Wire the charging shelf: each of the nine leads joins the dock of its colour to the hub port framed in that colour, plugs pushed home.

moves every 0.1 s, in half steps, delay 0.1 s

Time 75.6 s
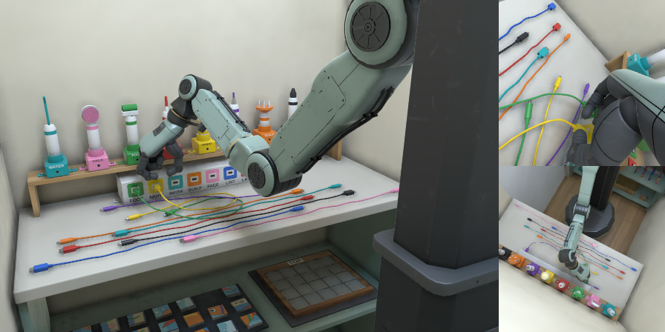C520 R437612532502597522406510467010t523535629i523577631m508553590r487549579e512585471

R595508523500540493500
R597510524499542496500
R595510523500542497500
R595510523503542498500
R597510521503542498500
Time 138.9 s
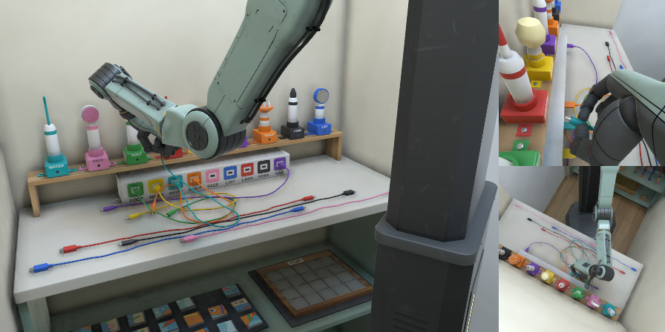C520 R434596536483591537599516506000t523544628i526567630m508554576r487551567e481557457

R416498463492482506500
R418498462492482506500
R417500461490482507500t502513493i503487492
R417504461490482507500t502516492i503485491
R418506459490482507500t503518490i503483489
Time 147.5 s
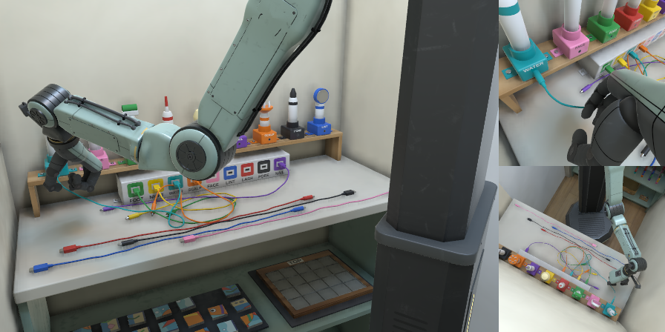C520 R385606493456590495549529582010t523536629i524577630m508553589r487549579e477561439

R526536462513446490500
R526534462515446491500
R528532461515446491500
R528532461515448491500
R528532464517450489500
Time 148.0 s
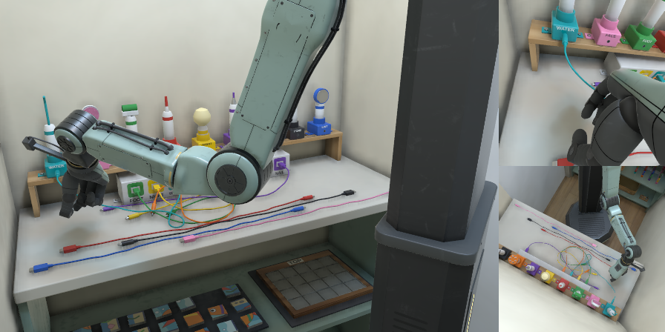C520 R393616482470595488502513599010t523536629i524577630m508553589r487549579e493569432

R523528467515456491500
R519522473514464492500
R514516479511472494500
R511510484508480497500
R507506492504490499500
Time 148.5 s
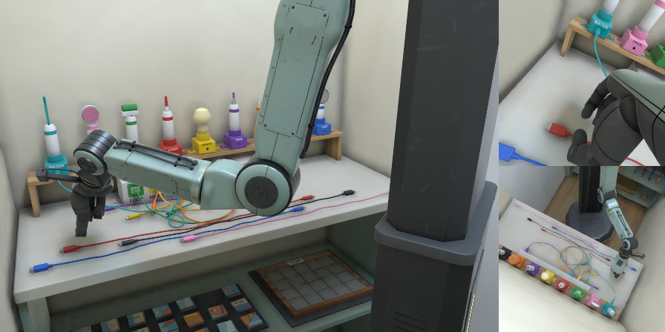C520 R399622474481598493467501594010t523536629i524577630m508553589r487549579e506573427

hold
hold
R480516497497496500500
R464532492499490498500
R471536495500492500500
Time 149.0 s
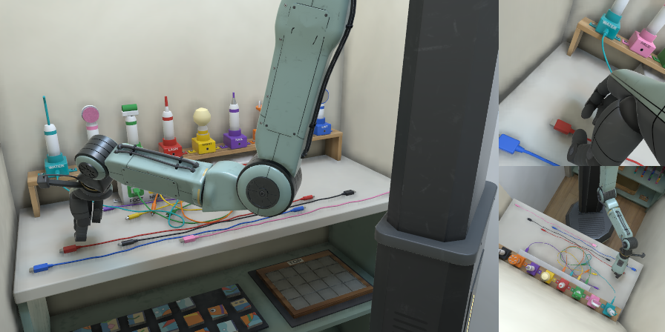C520 R397625473482598492462500593010t523536629i524577630m508553589r487549579e506573427

R485530497500496500500
R496526498
R500518500
R503514500
R500510500
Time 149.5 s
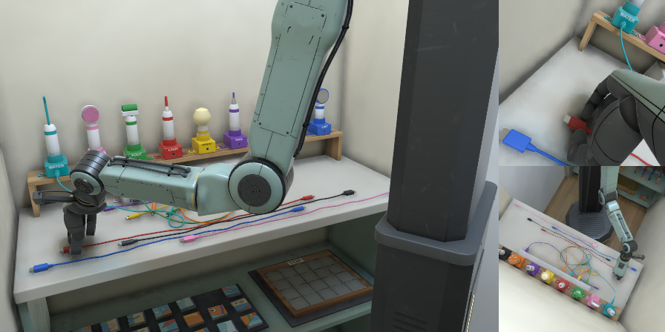C520 R394632473483598492459500591010t523536629i524577630m508553589r487549579e503572428

R498510501
R500510500
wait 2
R500508500t499501500i500499500
Rt499505501i500496501
hold
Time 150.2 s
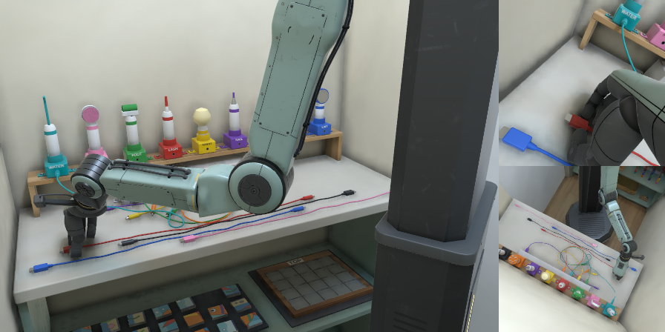C520 R394634473483598492459500591010t523536628i524577630m508553589r487549579e503572428

Rt500503501i500496501
Rt500498500i501495500
Rt501505497i502492496m500500499r500500499
Rt502515492i503484491m500500496r500500496
Rt503523488i504480487
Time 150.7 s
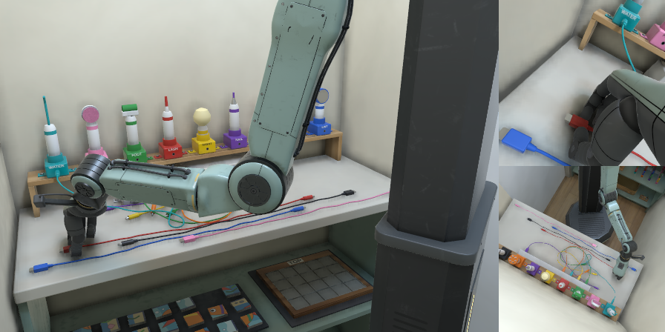C520 R394633473482598492459500591004t522539628i524572631m508553589r487549579e502572428

Rm500500496r500500496
R502498499t503524487i505478487m500500496r500500497
R502488499m500500496r500500497
R500480500t502520490i504478488m500500496r500501497
R500474500t502516493i504482490m500500496r500501497
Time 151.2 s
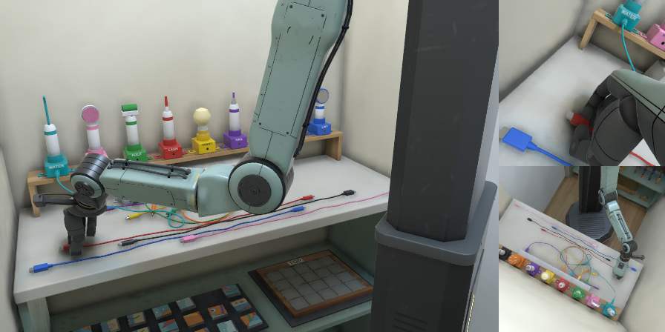C520 R394633473483598492459500591001t523542627i524571630m508553583r487549574e503572428

R502464499t502512495i503485493m500500496r500501497
R502454496t501508496i502489494m500500497r500501497
R504454495m500500497r500501497
R504458495t502510495i502488493m500501498
R502474496t502514494i503486492r500501499
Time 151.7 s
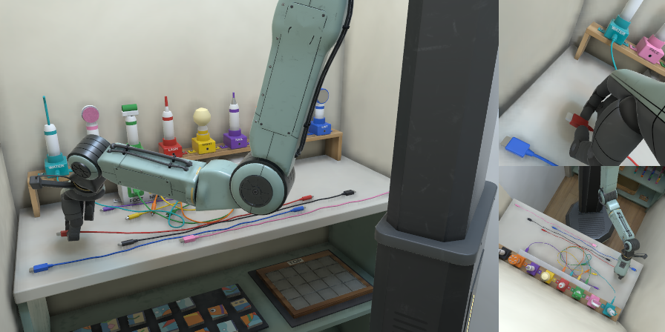C520 R394623472483598492459500591002t522541627i524571630m508553577r487550569e503572427

R499492498t502513495m500501499r500501499
Rt502510497i502489495
hold
hold
R511494511498504501500i501489494
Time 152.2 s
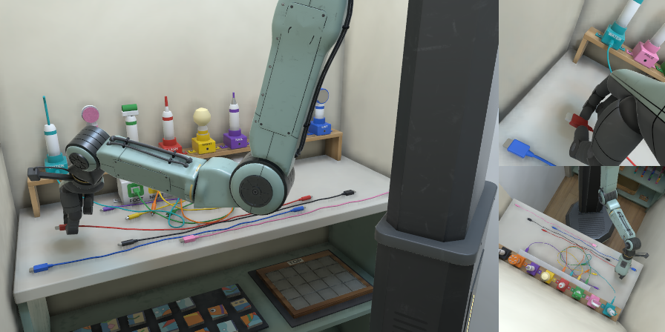C520 R394619471483598492459500591002t522541628i525571631m508554575r486552567e503572427

R525488523498510501500
R538480536500516503500
R548474546500522503500
R557468555500526503500t502511494m500500501
R562466558500526503500t502514493i503486492
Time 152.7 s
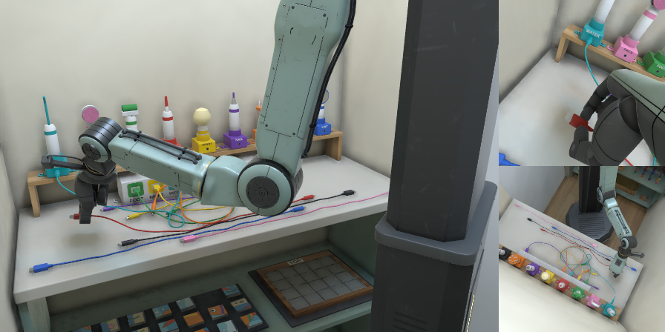C520 R402615479480598493470501596003t522541628i524571631m508554575r486552567e507573427

R565466558501528504500t502517492i503484490
R566466560501530504500t503519491i504482489
R568468559501530502500t503521489i504479487
R569470558501530502500t503523488i505477485
R571476556500532503500
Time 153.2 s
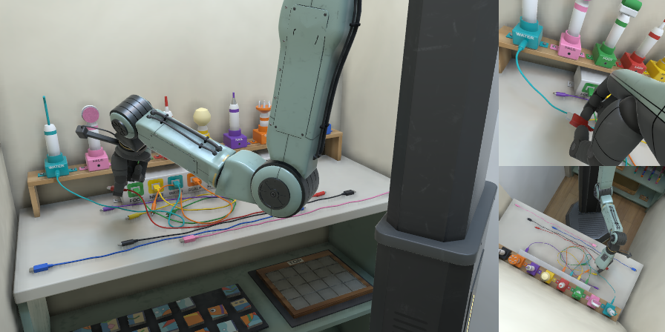C520 R418606494475597498494500600002t522542628i524571631m508554576r486552567e513574427

R574480557501532502500t504522488
R574484557501532502500
R575490556500534500500
R575496556499534498500
R574500557499534498500
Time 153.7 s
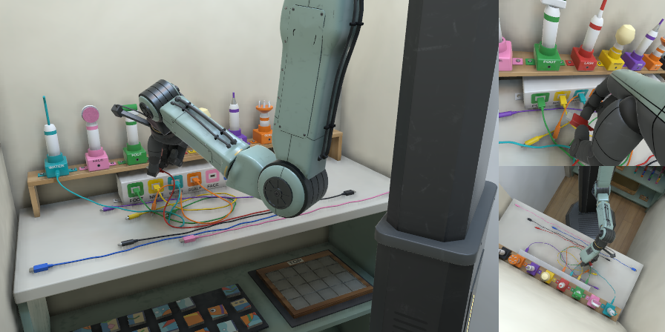C520 R439600510473596506524501597001t522542627i525571631m508554576r486552567e517574428

R574504557499534496500
R575510556498534494500
R574516554498534494500
R573520552497534492500
R573524552496534491500
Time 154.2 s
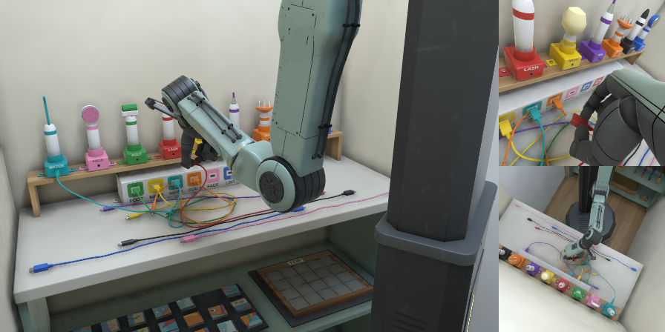C520 R462602527479597512557502582001t522542627i525571631m508554576r486552567e515574432

R573530552496532491500
R571532554498532491500
R571536549497530492500
R569538548497528492500
R569542548495526494500
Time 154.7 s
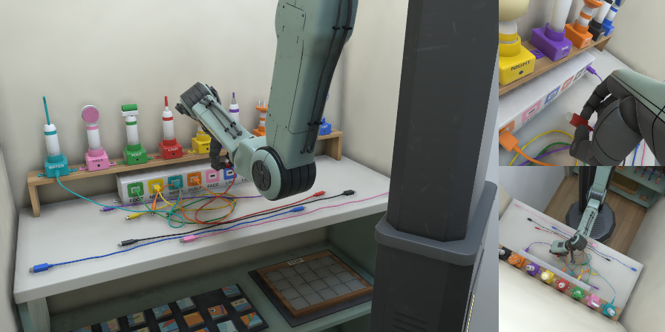C520 R483610542489599513579501561001t522542627i525571631m508554576r486552567e513572441

R567546547496524495500
R559546548498522497500
R541538547499518498500
R521526547499512498500
R502512542499506498500
